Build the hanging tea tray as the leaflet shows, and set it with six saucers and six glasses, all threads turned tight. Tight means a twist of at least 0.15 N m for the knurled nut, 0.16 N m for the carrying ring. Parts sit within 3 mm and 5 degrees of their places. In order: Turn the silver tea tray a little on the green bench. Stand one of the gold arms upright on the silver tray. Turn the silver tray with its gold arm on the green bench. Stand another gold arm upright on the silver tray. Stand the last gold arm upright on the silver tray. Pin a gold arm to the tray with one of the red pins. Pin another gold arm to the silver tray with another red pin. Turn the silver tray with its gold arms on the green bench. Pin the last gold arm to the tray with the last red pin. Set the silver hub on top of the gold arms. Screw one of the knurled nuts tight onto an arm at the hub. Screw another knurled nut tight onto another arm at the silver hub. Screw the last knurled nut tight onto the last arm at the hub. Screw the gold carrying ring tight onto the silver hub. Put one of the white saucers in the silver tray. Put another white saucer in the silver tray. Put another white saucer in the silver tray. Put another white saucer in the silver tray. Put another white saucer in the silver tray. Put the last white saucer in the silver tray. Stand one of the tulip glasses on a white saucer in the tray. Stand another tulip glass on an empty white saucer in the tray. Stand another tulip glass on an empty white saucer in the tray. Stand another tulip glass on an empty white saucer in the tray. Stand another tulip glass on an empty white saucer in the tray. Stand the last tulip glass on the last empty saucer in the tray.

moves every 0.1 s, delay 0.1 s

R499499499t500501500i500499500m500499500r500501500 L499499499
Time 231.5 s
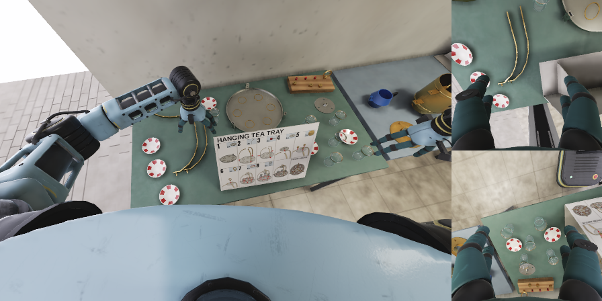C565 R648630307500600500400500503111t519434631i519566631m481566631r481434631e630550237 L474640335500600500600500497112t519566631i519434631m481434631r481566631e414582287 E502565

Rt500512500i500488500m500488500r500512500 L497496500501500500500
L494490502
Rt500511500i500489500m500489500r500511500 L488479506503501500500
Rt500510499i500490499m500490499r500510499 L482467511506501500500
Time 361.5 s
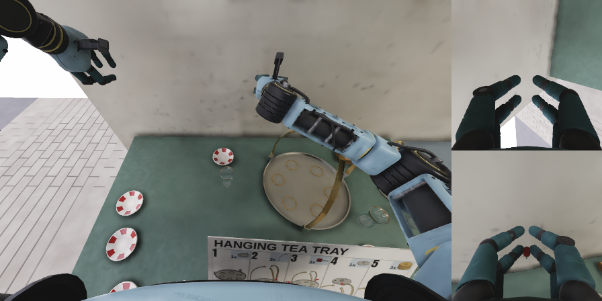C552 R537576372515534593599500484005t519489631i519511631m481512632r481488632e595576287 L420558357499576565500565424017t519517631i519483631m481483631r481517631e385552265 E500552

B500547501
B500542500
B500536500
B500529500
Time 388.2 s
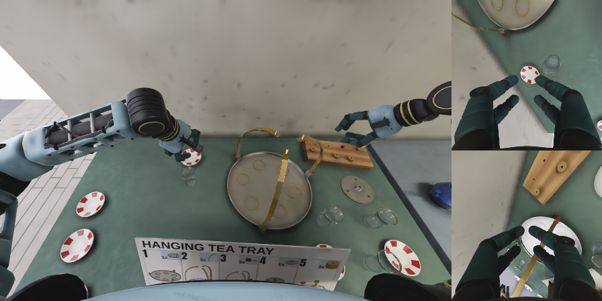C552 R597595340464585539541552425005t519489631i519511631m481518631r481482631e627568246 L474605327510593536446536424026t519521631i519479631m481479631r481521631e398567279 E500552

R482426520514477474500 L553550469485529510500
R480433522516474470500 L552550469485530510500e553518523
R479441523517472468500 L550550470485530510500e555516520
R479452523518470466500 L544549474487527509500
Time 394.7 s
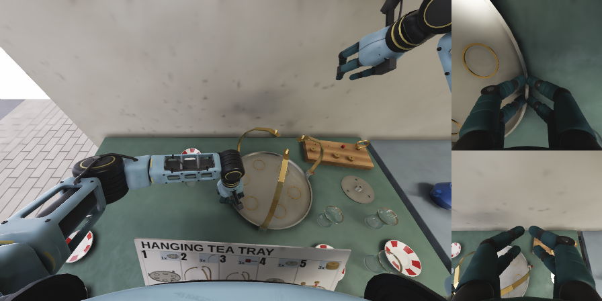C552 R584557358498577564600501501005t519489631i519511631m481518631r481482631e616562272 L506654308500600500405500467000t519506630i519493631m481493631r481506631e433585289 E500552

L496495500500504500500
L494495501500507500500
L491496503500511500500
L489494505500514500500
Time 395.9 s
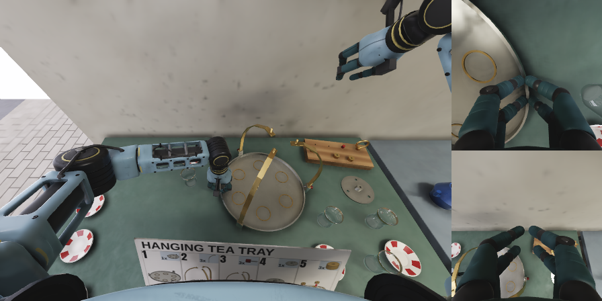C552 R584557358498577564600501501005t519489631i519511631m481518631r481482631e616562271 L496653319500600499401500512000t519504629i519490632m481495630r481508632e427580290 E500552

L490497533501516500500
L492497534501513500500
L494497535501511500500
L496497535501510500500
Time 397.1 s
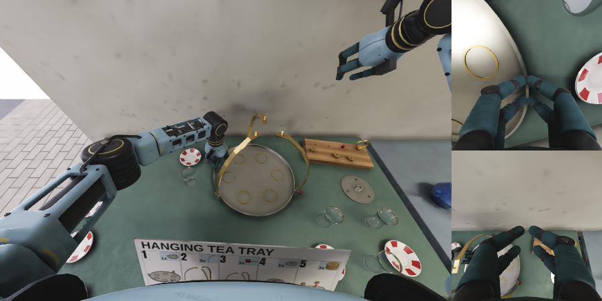C552 R584557358499577564600501501005t519489631i519511631m481518631r481482631e616562271 L492653347500600499408500540000t519506630i519492631m481494631r481507631e441577294 E500552

L499500502
L499500500
hold
L499499499500500500500
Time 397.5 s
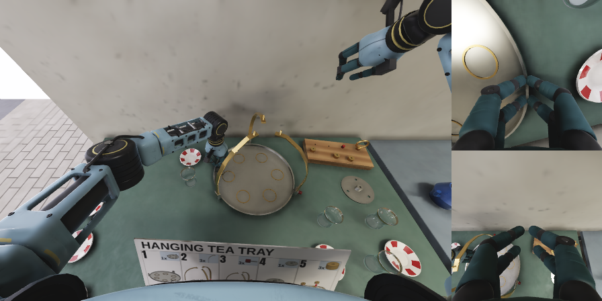C552 R584557358498577564600501501005t519489631i519511631m481518631r481482631e616562271 L493654349500600500408500540000t519506630i519493631m481494631r481507631e443577294 E500552

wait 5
L499498498
hold
L499499498
hold
L499500498
hold
L499497499
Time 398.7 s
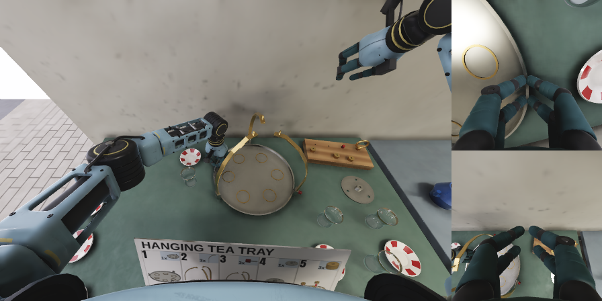C552 R584557358498577564600501501005t519489631i519511631m481518631r481482631e616562271 L493655349500600500408500540000t519506630i519493631m481494631r481507631e444578294 E500552

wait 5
L499499498t500485492i500530480m500528482r500469479
Lt500495497i500511494m500510495r500488494
Lt500501500i500499500m500499500r500501500
Lt500503500i500497500m500497500r500503500
Lt500505500i500495500m500495500r500505500
Lt500511500i500490499m500489499r500510499
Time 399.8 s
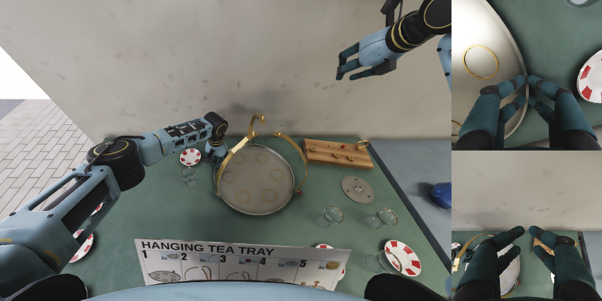C552 R584557358498577564600501501005t519489631i519511631m481518631r481482631e616562271 L493654349500600500408500540002t519508630i519490631m481492631r481509632e443578294 E500552

Lt500509501m500490500
Lt500506501i500495500m500493500r500506500
Lm500498500r500502500
hold
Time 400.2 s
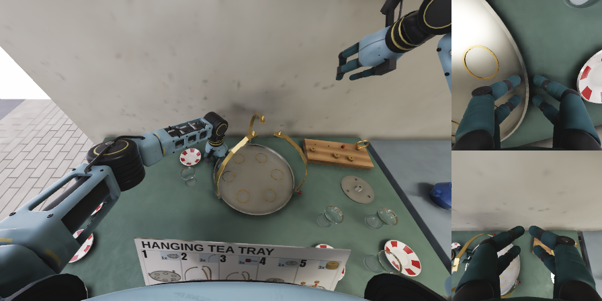C552 R584557358498577564600501501005t519489631i519511631m481518631r481482631e616562272 L493655349500600499408500540020t519518631i519482631m481482631r481518631e444578294 E500552

hold
R500501499499497497500t500492500i500508500m500501500r500499500 L499496499
R501504501499493493500 L499492499
R503509503497487487500 L499485499
R505514504496481481500 L499478499
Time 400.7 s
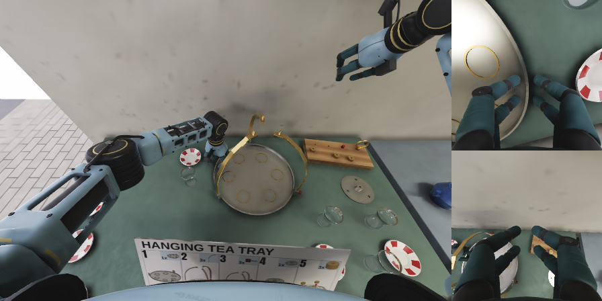C552 R584558359499577563600497506017t519483631i519516631m481519631r481481631e616562272 L493653349500600500408500540020t519518631i519482631m481482631r481518631e443577294 E500552

R507519505494475475500 L499471499
R508523506493470471500 L498465500
R509525506491467469500 L496460503
R510526506491465468500 L491455506500501500500
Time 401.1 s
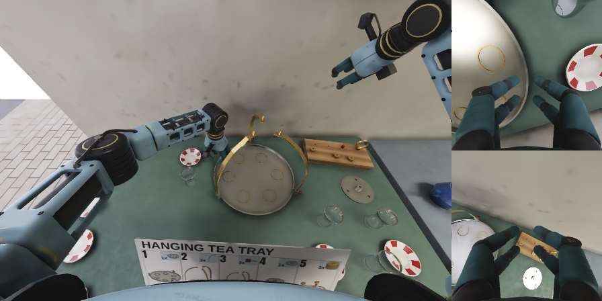C552 R587565361504581559590471534021t519481631i519518631m481519631r481481631e616562272 L493644349500600500408500540020t519518631i519482631m481482631r481518631e440574295 E500552

R511526506490465468500 L484448511501502501500
R511527506489464469500 L476442515503504501500
R511527505488464469500 L467437517505506502500e476468503
R511527504488464470500 L459435516507509503500
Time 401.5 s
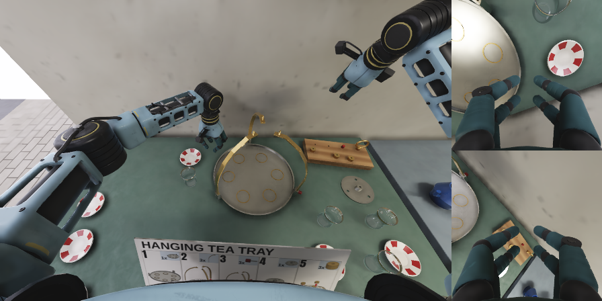C552 R590573363510584553560452564021t519481631i519519631m481519631r481481631e615562273 L489630352500600501409499542020t519518631i519482631m481482631r481518631e435567296 E500552

R511526504487464470500 L453434514509512504500
R512526503487464471500 L448435511511515505500
R513526503486463471500 L445436508513519507500
R513526502485463472500 L443438505514521509500
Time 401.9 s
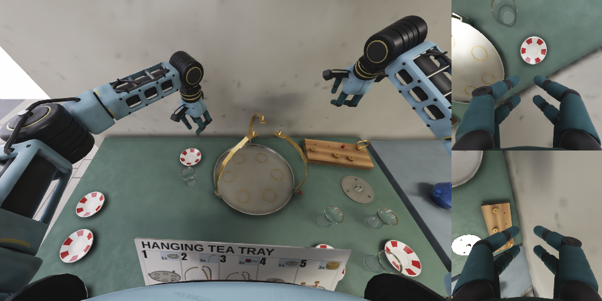C552 R595583365520586546505452588021t519481631i519519631m481519631r481481631e614562274 L473606358496599513416490554020t519518631i519482631m481482631r481518631e423557295 E500552

R513526502484464472500 L441439502515524511500
R513525501483464472500e496497505 L439440501516526512500e455475474
R514525501482464472500 L437442499516529514500
R515524501481464473500 L436443498516530515500
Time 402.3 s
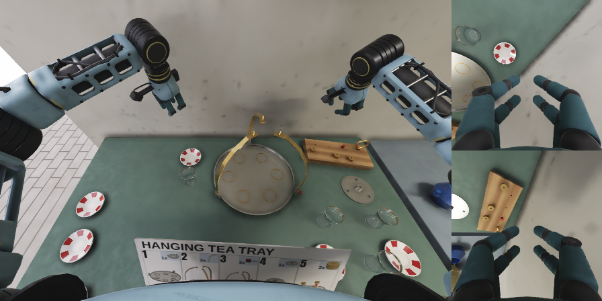C552 R600592366530586541457474586021t519481631i519519631m481519631r481481631e614562274 L454586359491594532436470571020t519518631i519482631m481482631r481518631e408549289 E500552

R515524501480464474500 L436445495516532515500
R516524501480464474500 L436446494516533515500
R516524500479465474500 L440451494516532514500
R516523500478465474500 L446458493514529512500
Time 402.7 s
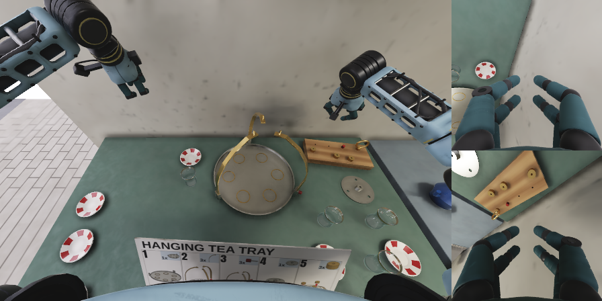C552 R606600366540584536423510563021t519481631i519519631m481519631r481481631e613562276 L433568359492585552470448580020t519518631i519482631m481482631r481518631e393544276 E500552

R516523500477466475500 L458468494511523509500
R517522500476466475500 L470478495508517506500
R518522500476466475500 L483487497505510504500
R518521499475466476500 L493494498503505502500
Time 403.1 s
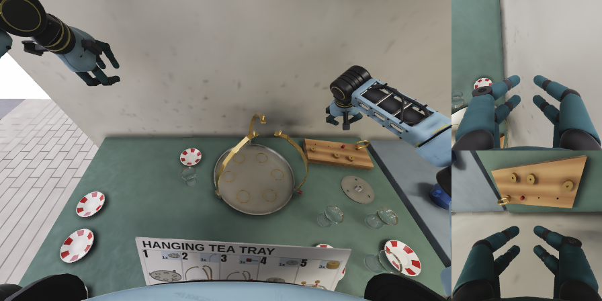C552 R612607367550580532414545523021t519481631i519519631m481519631r481481631e612562277 L420558358499578563497437578020t519518631i519482631m481482631r481518631e384545264 E500552

R518521499474467476500
R519520499473468476500
R518519499472469476500
R519518499471469476500
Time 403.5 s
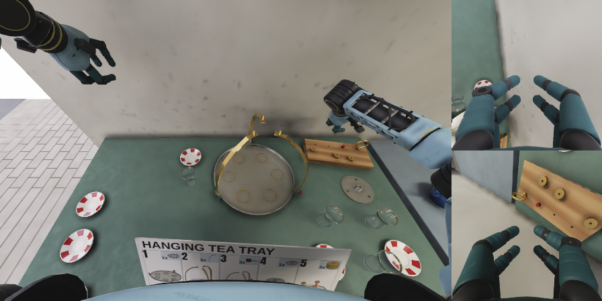C552 R618614367560574530429567476021t519481631i519519631m481519631r481481631e610563278 L419557357499577564499436577020t519518631i519482631m481482631r481518631e383545261 E500552

R519518499471470476500e493500507
R519517500470470476500
R519517499469471476500 L500499499
R519516500469472476500
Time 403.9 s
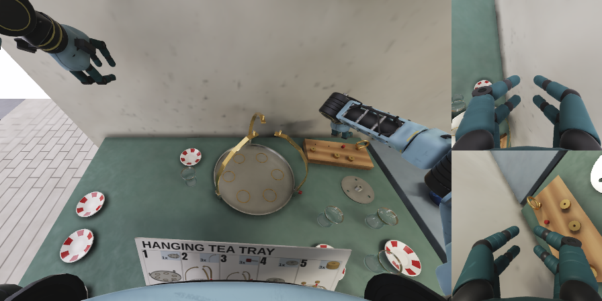C552 R624620367569566529464566435021t519481631i519519631m481519631r481481631e608563280 L419557357499577564499436577020t519518631i519482631m481482631r481518631e383545261 E500552

R519515499468473476500
R519514500467474476500
R519514499467475476500
R518515500468476477500
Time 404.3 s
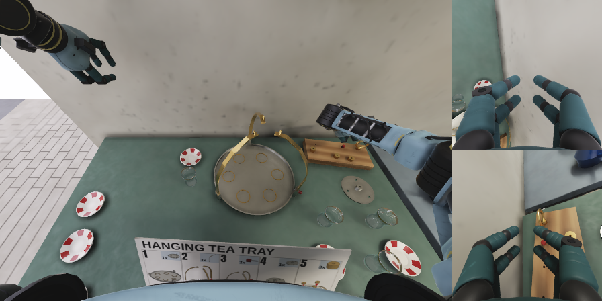C552 R631625368577556529503542409021t519481631i519519631m481519631r481481631e606565282 L419557357499577564499436577020t519518631i519482631m481482631r481518631e383545261 E500552

R516517499471480480500
R513520500476484483500
R509522499483489488500
R505523499490492492500
